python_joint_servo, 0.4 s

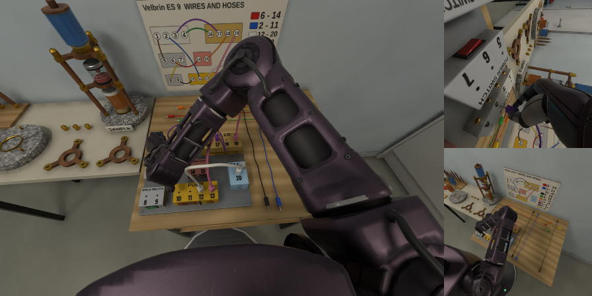R joints 100 -11 -125 113 24 -81 63, 441 144 73, 73 -31 -61, 39 92 0, 1, tips 15 30 104, 14 49 105, 6 38 53, -9 36 47, -18 35 42. Torso joints 589. Base. Head -5 57. Camera 120 -6 516, 54 -4 -84, -8 -100 0
arm.servo_j([1.740, -0.186, -2.186, 1.972, 0.423, -1.412, 1.103])
arm.gripper.move(0.001)
arm.move_thumb(0.015, 0.030, 0.104)
arm.move_index(0.014, 0.049, 0.105)
arm.move_middle(0.006, 0.038, 0.053)
arm.move_ring(-0.009, 0.036, 0.047)
arm.move_little(-0.018, 0.035, 0.042)
torso.move(0.589)
base.move(0.000, 0.000, 0.000)
head.move(-0.084, 0.999)

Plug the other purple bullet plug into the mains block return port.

arm.servo_j([1.734, -0.186, -2.192, 1.968, 0.419, -1.409, 1.104])
arm.gripper.move(0.000)
arm.move_thumb(0.017, 0.045, 0.098)
arm.move_index(0.016, 0.034, 0.099)
head.move(-0.086, 0.999)
